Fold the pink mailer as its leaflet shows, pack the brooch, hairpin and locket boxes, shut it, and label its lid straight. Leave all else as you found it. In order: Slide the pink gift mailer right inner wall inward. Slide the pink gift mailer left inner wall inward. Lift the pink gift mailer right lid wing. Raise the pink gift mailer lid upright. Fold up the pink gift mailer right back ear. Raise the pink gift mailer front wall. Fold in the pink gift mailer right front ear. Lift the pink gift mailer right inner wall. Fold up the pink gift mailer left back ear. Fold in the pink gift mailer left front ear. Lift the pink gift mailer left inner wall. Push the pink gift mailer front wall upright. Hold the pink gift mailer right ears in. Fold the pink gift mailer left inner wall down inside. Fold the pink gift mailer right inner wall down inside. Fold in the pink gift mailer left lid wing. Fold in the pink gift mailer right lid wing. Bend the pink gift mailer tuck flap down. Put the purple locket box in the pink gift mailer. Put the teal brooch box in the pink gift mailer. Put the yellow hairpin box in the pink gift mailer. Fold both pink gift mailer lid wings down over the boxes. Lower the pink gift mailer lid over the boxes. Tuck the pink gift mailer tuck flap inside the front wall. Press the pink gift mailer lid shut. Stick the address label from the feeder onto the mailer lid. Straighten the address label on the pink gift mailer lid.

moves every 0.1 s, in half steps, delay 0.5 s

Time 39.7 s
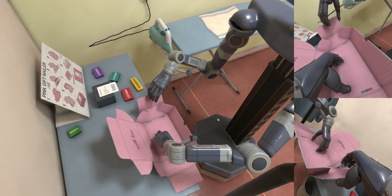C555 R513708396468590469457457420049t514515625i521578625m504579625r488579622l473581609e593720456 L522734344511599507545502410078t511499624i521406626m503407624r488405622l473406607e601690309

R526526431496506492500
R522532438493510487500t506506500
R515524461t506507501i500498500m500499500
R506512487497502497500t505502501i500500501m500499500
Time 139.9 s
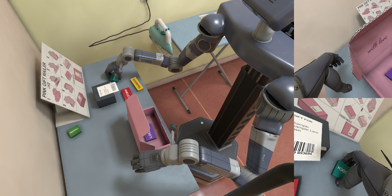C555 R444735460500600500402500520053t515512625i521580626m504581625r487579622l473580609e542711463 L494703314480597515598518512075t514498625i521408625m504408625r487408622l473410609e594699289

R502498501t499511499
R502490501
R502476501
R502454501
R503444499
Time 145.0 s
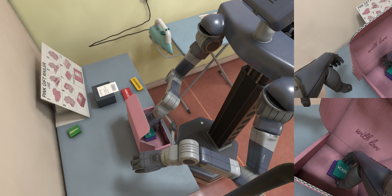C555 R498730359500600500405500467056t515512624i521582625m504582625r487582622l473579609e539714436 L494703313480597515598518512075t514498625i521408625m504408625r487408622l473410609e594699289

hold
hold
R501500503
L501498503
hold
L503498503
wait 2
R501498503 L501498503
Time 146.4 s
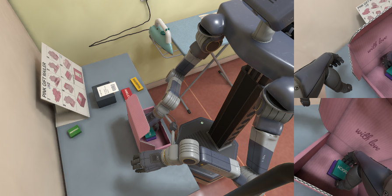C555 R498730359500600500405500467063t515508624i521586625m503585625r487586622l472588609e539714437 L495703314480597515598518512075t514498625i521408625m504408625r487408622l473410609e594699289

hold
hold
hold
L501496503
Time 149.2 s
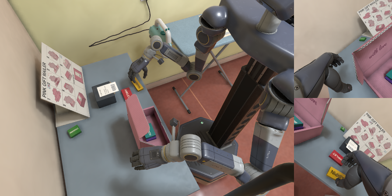C555 R485717442496600497412495453053t515513624i521581625m504581625r487581622l472583609e570713448 L494694314480597515598518512075t514498625i521408625m504408625r487408622l473410609e594690289

hold
hold
R501500498
hold
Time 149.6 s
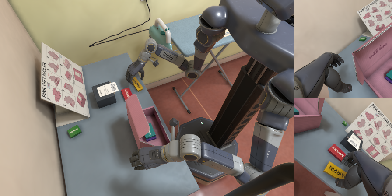C555 R482725444500600500412500452053t515513624i521581625m504581625r487581622l472583609e568713451 L494694314480597515598518512075t514498625i521408625m504408625r487408622l473410609e594690289

R503498499
hold
hold
R502504501
R500530500
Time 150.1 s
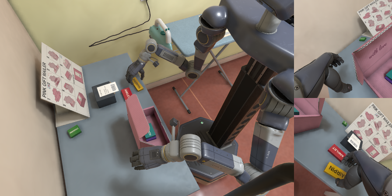C555 R481725444500600500412500452053t515513624i521581625m504581625r487581622l472583609e568713451 L494694314480597515598518512075t514498625i521408625m504408625r487408622l473410609e594690289

R500554500
R502546501
R502526501
R502510501
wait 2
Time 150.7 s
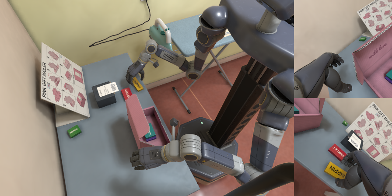C555 R481728444500600500412500452053t515513624i521581625m504581625r487581622l472583609e569713449 L494694314480597515598518512075t514498625i521408625m504408625r487408622l473410609e594690289

Rt500504500i500496500m500496500r500496500l500496500
Rt500512500i500488500m500488500r500488500l500489500
Ri500488500m500488500l500489500
Rt500504500i500498500m500499500r500495500l500495500
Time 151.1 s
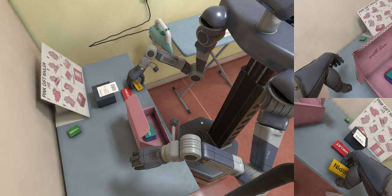C555 R481735444500600500412500452053t515513624i521581625m504581625r487581622l472583609e572714446 L494694314480597515598518512075t514498625i521408625m504408625r487408622l473410609e594690289

Rt500508498i500499499m500501499r500499500l500498500
Rt500512497i500497499m500500499r500499500
Ri500495499
Ri500493499m500496499r500497499l500498500
hold
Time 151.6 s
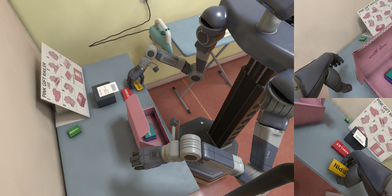C555 R481735444500600500412500452037t515520625i521572626m504572626r487572622l472573609e572714446 L494694314480597515598518512075t514498625i521408625m504408625r487408622l473410609e594690289

hold
R502498501
R502490501
R502476501
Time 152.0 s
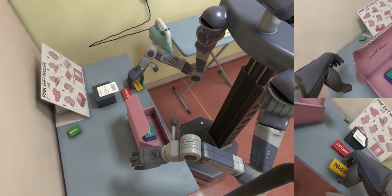C555 R481735444500600500412500452036t516523624i521574625m504574625r487572622l472571609e572714446 L494694314480597515598518512075t514498625i521408625m504408625r487408622l473410609e594690289

R502456501
R502444501
R502462501
hold
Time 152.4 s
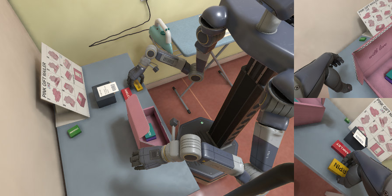C555 R481735444500600500412500452036t516522624i521573625m504572625r487571622l472570609e572714446 L494694314480597515598518512075t514498625i521408625m504408625r487408622l473410609e594690289

R502498501
hold
hold
hold
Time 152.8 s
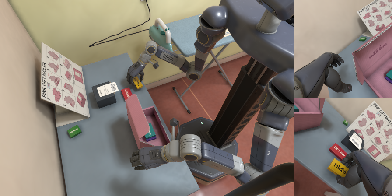C555 R481726444499600501412500452036t516522624i521572625m504572625r487571622l472570609e569713450 L494694314480597515598518512075t514498625i521408625m504408625r487408622l473410609e594690289

R512466474500504500500
R524434445500508500500
R530438425500510500500t499511498m500498500
R535460417500510500500
R536478411500510500500
R538490407498510499500
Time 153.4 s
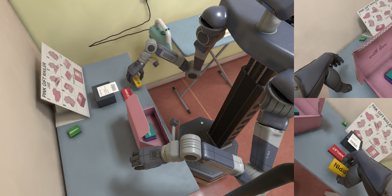C555 R482722442500600500412500453036t516522624i521572625m504572625r487571622l472570609e568713450 L494694314480597515598518512075t514498625i521408625m504408625r487408622l473410609e594690289

R540496406498508499500e507502492
R540498406500508500500
R536498406500508500500
R532498405
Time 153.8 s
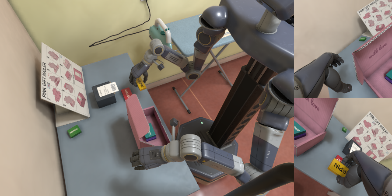C555 R488713426500600501409500459036t515522624i521572625m504573625r487572622l472570609e567713449 L494694314480597515598518512075t514498625i521408625m504408625r487408622l473410609e594690289

R528500404498502499500
R526502403
R516502402
R506504401
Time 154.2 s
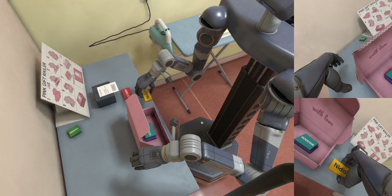C555 R497712405500600501406500466036t515522624i521572625m504573625r487572622l472570609e568713447 L495694314480597515598518512075t514498625i521408625m504408625r487408622l473410609e594690289

R491508403
R478514409e428466456
R479542433
R487568462
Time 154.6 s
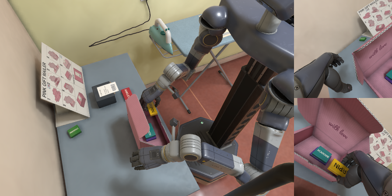C555 R503712383500600500406500467036t515522624i521572625m504573625r487572622l472570609e556711447 L494694314480597515598518512075t514498625i521408625m504408625r487408622l473410609e594690289

R495558488
R500532500t499508499i500496499r501499500
R501514503t500503500i500499500m500499500r500499500
R501504503t500499500i500501500m500501500r500501500l500501500
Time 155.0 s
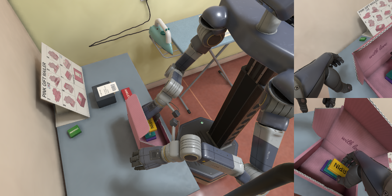C555 R500715362500600501406500467036t515522624i521572625m504573625r487572622l472570609e538705438 L494694314480597515598518512075t514498625i521408625m504408625r487408622l473410609e594690289

Rt500498500i500503500m500503500r500502500l500503500
Rt500497500i500504500m500504500r500504500l500504500
Rt500497500i500504500m500505500r500504500l500505500
Rt500497500i500504500l500503500
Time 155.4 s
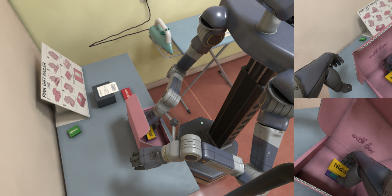C555 R499726359500600500406500467036t515522624i521572625m504573625r488572622l472570609e540706438 L495694314480597515598518512075t514498625i521408625m504408625r487408622l473410609e594690289

Ri500503500m500503500
Ri500501500m500503501
hold
Ri500499500m500503501
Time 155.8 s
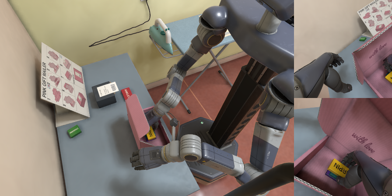C555 R499726359500600500406500467042t515519624i521575625m504575625r487575622l472573609e541706438 L495694314480597515598518512075t514498625i521408625m504408625r487408622l473410609e594690289

hold
hold
R500458508t500505500i500496500m500496500r500495500l500497500 L541502509504494489500t501493500i500509500m500508500r500508500l499508500
R500420519 L573504515509490480500t501489500i500513500m500512500r500512500l499511500
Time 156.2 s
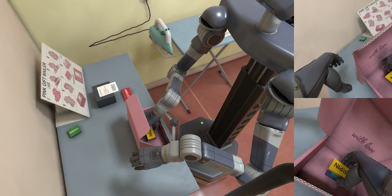C555 R499726359500600500406500467047t515517624i521578625m504577625r487577622l472575609e541706438 L495694314480597515598518512075t514498625i521408625m504408625r487408622l473410609e594690289

R511426543t500505500i500496500m500495500r500495500 L540498506512494483500t500489500i500512500m500512500r500511500l499511500
R525454569t500504500i500496500m500495500r500497500e514506529 L488492498513502492500t500490500i500512500m500512500r500512500l500510500
R527480588t500503500i500496500m500495500 L456492501516510503500t500490500i500511500m500511500r500512500l500505500
R524496598t500504499i500498500m500499500 L448494511517516512500t500490500i500505500m500505500r500505500l500505500
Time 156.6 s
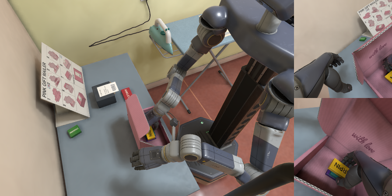C555 R499725359500600500406500467047t515517624i521577625m504579625r487577622l472575609e541706438 L496694314482597515598517512074t515498625i521408625m504408625r487408622l473410609e594690289

R509500599t501515497i500493499m500497499 L461496523520516517500t500501500r500504500
R490498599502500501500t500504500i500498500m500499500 L478498531521514519500t500492498i500506499m500504499
R480498598t501511498i500494499m500495499 L489500522513510512500t500497500i500502500m500503500
R473496592500500500500t499492502i500503501m500500501 Lt501488498i500505499m500503499
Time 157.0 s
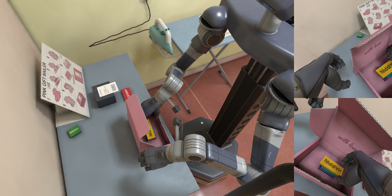C555 R501711370500600499406500467035t515523624i521572625m504572625r487571622l472572609e539705440 L500694315490597524599506515045t515484625i521425625m504425626r487424622l473425609e595690289

R456478560492494498500 Lt500500501i500498500m501500500
R440454525485488495500
R431440499479484493500i500501500m500501500e388460551 Lt499504501i500498501m500499501
R428438484475484494500
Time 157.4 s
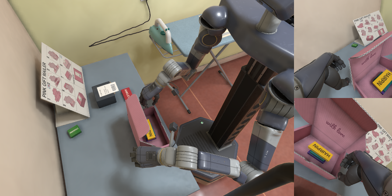C555 R501711392500600500406500467022t516531623i521567625m504569625r487570622l472572609e558712448 L492693321483590540599516505031t515477624i521432625m504430625r487429622l472428609e592692292

R422448473477484495500 L504498501
R423462465480484498500
R437478459479486500500
R459492458477486501500
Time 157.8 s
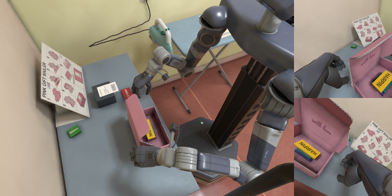C555 R490704402503600492408499461029t515525625i521569626m504569626r487570622l472572609e556711452 L492693321483590540598517504029t515474625i521431625m504431625r487430622l472428609e592693292

R482500457472484504500
R499502462472484504500
R507502477482492503500
R504500493494498500500
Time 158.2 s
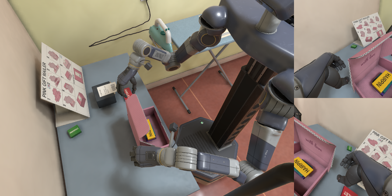C555 R473694395508597476413495450030t515524625i521569625m504569625r487570622l472572609e535701457 L492693321483590540598517504030t515475625i521431626m504430626r487430622l472428609e593693292

hold
R502500501
hold
hold
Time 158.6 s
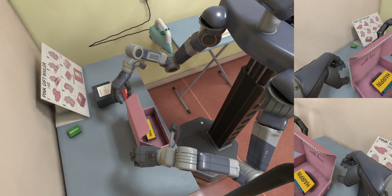C555 R469693386511591459420484443030t515524625i521569625m504569625r487570622l472572609e534701454 L492693321483590540599517504030t515475625i521431626m504430626r487430622l472428609e593693292

hold
R504500501
hold
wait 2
R508498482t500507500i500495500m500495500r500495500l501495500 L496498520t500494500i500506500m500506500r500506500l500505500e494496498
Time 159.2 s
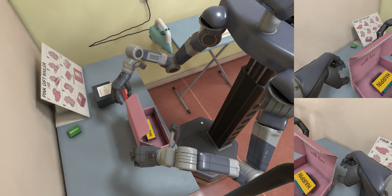C555 R470693385511590458420483443030t515524625i521569625m504569625r487570622l472572609e535701454 L492693321483590540599517504030t515475625i521431626m504430626r487430622l472428609e593693292

R514498462 L490498539e485496502
R516498455t500506500i500495500m500495500r500495500l500495500 L486500546t500494500i500506500m500506500r500506500l500505500e481498507
R515498459t501506500i500495500m500495500r500495500l500495500 L486500544502500501500t501494500i500506500m500506500r500506500l500505500e481498509
R513498473t503506500i500495500m500495500r500495500l500495500 L494500527t502494500i500506500m500506500r500506500l500506500
R508500488t504502500i500495500m500495500r500495500l500494500 L500500513t503498499i500501499m500506499r500506500l500506500
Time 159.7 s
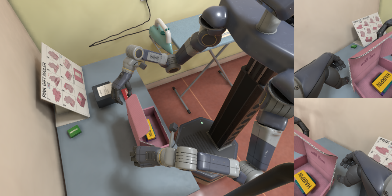C555 R470694385511590458420483443030t515524625i521569625m504569625r487570622l472572609e536702454 L492693321483590540598517504030t515475625i521431626m504430626r487430622l472428609e593693292

Ri500499500m500495500r500495500l500494500 Li500500499m500506499r500506500l500506500
Rt504501499m500495500r500495500l500494500 Lm500506499r500506500l500506500
Rm500494500r500494500l500494500 L501500504m500505500r500506499l500506500
Rm500494500r500494500l500494500 Lt504495500i500502500m500500499r500502499l500503500
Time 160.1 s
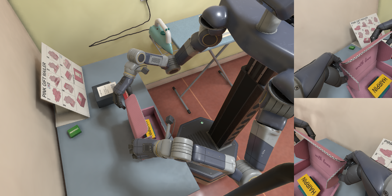C555 R472693377511590458420483443019t511530625i521563625m504563625r487564622l472566610e534701451 L489693329483590540598517504018t512470625i521438626m504438626r487437622l472434609e589692293

Rt505507499i500497499m500500499r500496500l500497500 Lt505488498i500505499m500500499
Rt505514497i500494498m500499498 Lt505481494i499508497m500502498
Rt506520494i499491497m500498497 Lt505481494m501504498
Rt505519494i499491497m501496498 Li500509497m501506498r500501500l500501500
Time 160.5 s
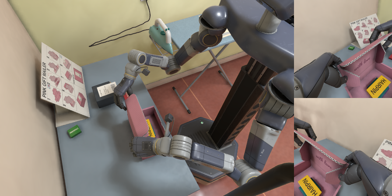C555 R473693376511590458420483443014t511530625i521560626m504557626r487557622l472558610e534701451 L489693330483590540598517505014t511471624i521439625m504445625r487445622l472442609e589692293

Rt504516495i499490497m501495498 Lt503486496
Lt502487496i500508498
Rt502511497i500493498m500497499 Lt501487496
Rt501508498i500495499m500499500 Lt499492498i499504499m500501500l500501500
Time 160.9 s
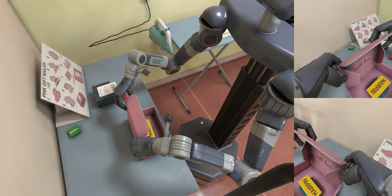C555 R473693376511590458420483443011t511531624i521560625m504554625r487552622l472553610e534701451 L488693330483590540598517504010t512468624i521440625m504445625r487447621l472445609e589692293

hold
Rt500510497i500494498m500498499r500498500l500499500 Lt499491497i500504499m500502500r500501500l500501500
Rm500497499l500498500 Ll500501500
hold
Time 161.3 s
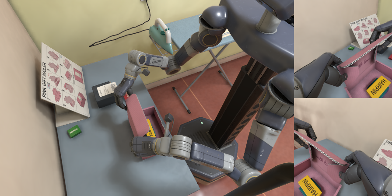C555 R473693375511590458420483443004t513536623i521557625m505552624r487552622l472553610e534701451 L488693331483590541598517505003t514464623i521443624m505448624r487448621l472446609e589692294

R510502503497500510500t500513496 L510502503497500510500
R525506508493498523500t500515495i499493497 L525508508491500522500
R536510511490498532500t500511496i500494498 L536510511488500532500
R538512512489500534500t499511496i500493498 L538514512489500534500t498489496i500506498m500504498r500501500
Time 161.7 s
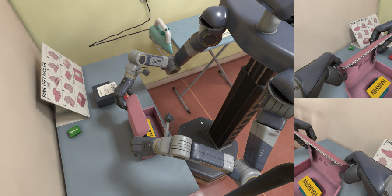C555 R473693375511590458420483443004t513535624i521557625m504552624r487551622l472553610e535701451 L488693331483590541598517505004t514465624i521443624m504448624r487449621l472447609e589692294

R534514511489500534500t499512496i500492497m500497499 L534516513489500534500t498488496i500507498
R532518510489500534500t499514496i499491497 L532520512487500534500t498486496i499508498m500505498
R531520510490500532500t499514495 L531522510488500532500i499508497e571544600
R529520509490498531500 L529524509489500528500t497489496i499509497e560536622
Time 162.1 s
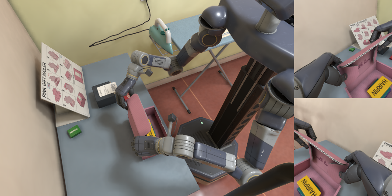C555 R475694376504589455422475443003t513537624i521557625m504552624r487550622l472552610e540705451 L490694331475589538597525504003t514464624i521443625m504448625r487449621l472448609e593696296

R521520507492500527500 L521520507490500524500e535524637
R510512503495500515500 L508510502493500515500e512510588
L500506500
R498506499t498512495m500496498
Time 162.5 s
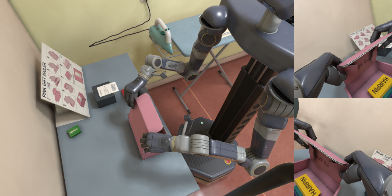C555 R482696378481583447431450447001t513538624i521556625m504551624r487550622l472552610e565713446 L497696334452582530587550501001t514462623i521443625m504449624r487450621l473448609e610709313

hold
R500508500503500497500t498508497i500494498m500498499 L500508500499502496500t498493497i500505498m500503498
R504516501506496489500t500502500i500499500m500499500 L503516499503506490500t499498500i500501500m500501500
R505524504507492483500t500499500i500501500m500501500r500501500l500501500 L504522499505508483500t500501500i500499500m500499500r500499500l500499500
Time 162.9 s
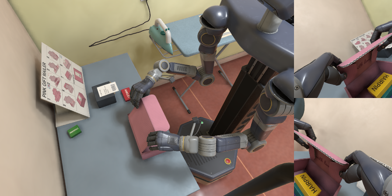C555 R486698380466574442442435451001t513538623i521556625m504551625r487550622l472552610e583714437 L501698335438574525576565498000t514462623i521444625m504449625r487450621l473448609e618714338

R503528503506490481500t500498500i500502500m500503500r500503500l500503500 L504526499507508479500t500502500i500497500m500497500r500497500l500497500
R503526503507492479500t500498500i500503500m500503500r500504500l500504500 L504526501507510479500t500502500i500497500m500497500r500496500l500496500
R505524504507492479500t500497500i500505500m500506500r500507500l500507500 L506524502506510481500t500503499i500495500m500494500r500492500l500494500
R508522502507490479500t502488499i500515499m500516500r500520500l500516500 L508524502506510481500t501512500i500485500m500483501r500485500l499482500
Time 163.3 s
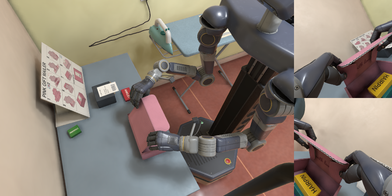C555 R486698380467574442442436451001t513538623i521556625m504551624r487550622l472552610e583714437 L501698335438574525577564497000t514462623i521444625m504449625r487450621l473448609e618714337

R510522503506490481500t503477499i499520499m500528499r500524500l500523500 L508522502506510481500t502523499i500478499m501471499r500475501l499479501
R509522505506492481500t503473499i500520500m501525499l500519500 L508520502506510481500t503527499i500481500m501474498l501480500
R509520505506492481500t501486500i500513500m502521498r500511500l501513499 L510518503508508482500t501514500i500487500m501483498l500486499
R507518504505488483500t500499500i500506500m501504500r500507500l501508499 L508516502507512483500t500501500i500493500m500498500r500493500l500492499
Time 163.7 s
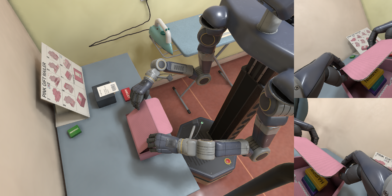C555 R488703381481581444437446444010t513533624i521560625m504556625r487552622l472554610e578714440 L503703335450580533584554495010t513467624i521441625m504445625r487448621l473445609e617712325

R501510504503480490500t500507500i500498500m500498501r501500500l500501500 L503510497503520490500t500492501i500503500r500501500l500500499
R494504505503474497500t500509500i500494500m499494501r500499500l500499500e447490534 L498504493499526496500t500492500i500507500r500499500l500499500
R491502503502470501500t500507500i500493500r500499500 L494502492500528500500t500494500i500508500m500503501r500501500l500504500
R492500504500474500500t500506500i500493500m500496500r500499500l500498500 L497494489498522499500t500495500i500508500m500503501r500501500l500504500
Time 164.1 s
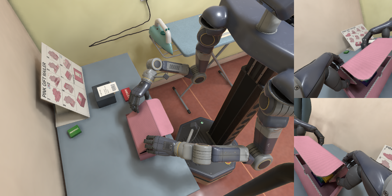C555 R490708381497585447434459438055t515512624i521581625m504582624r487576622l472577610e572714443 L505708336465585540591541491055t515488624i521419625m504418625r487424622l472423610e615710316

R497498503498486499500t500496501i500499501m500498501r500502500l500504500 L509476484495500496500t500502500i500501500r500499500l500503500e495482469
L519460481492480493500l500496500
Rt500495500 L523452486490470493500
L523450495488470492500l500497500
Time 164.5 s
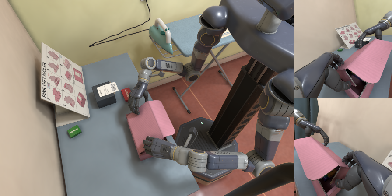C555 R490711382512586451443466426055t515514624i521584625m504585625r488581622l472581609e559712450 L506710335480586547591534476055t515486624i521417625m504415625r487419622l472417609e610704304

Ri500498500 L520452498488470492500
Rm500499499 L519452500490470493500
Ri499497499 L523450501490472493500
Rm500499499 L523450501490472493500
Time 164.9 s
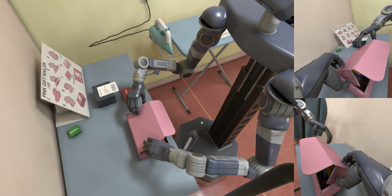C555 R489710383517586452450465421055t515513625i521583626m504583626r487582622l472584609e556711451 L507706332482588544592531476052t515486624i521420625m504418625r487419622l472419609e610702299

Rm500499500 L523450501490470491500
Ri500497500 L520456502492474493500
L510476501495486496500
L504494501
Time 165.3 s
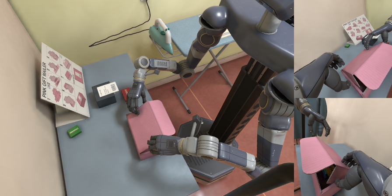C555 R489710383517586451450465421057t515512624i521583626m504583625r487582622l472585609e556711451 L512694330479593529597523498054t515487624i521419625m504418625r487418622l472416609e607699295

hold
Rm500498500
Ri500496500 L500502513498498499500e489490494
L491508549494494494500
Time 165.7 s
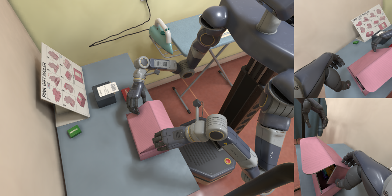C555 R489710383517586451450465421057t515512624i521583625m504583625r487582622l472585609e556711451 L516685330479596519597519515054t515487624i521419625m504418625r487418622l472416609e600693290

L484512583490490486500
L483514595486486485500
L483514595486486485500
L483514593488488486500e389460559
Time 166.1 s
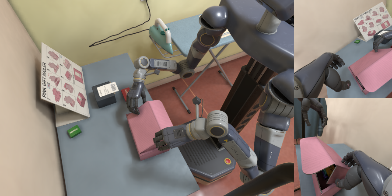C555 R489710383517586451450465421057t515512624i521583625m504583625r487582622l472585609e556711451 L516684330479596518597518517054t515487624i521419625m504418625r487418622l472416609e599692290

L484518591489488488500e407464569
L482530584490490491500
R496502499501498503500i500497501m500500501 L483540568492494491500
R476508497505492512500 L487540534498498493500
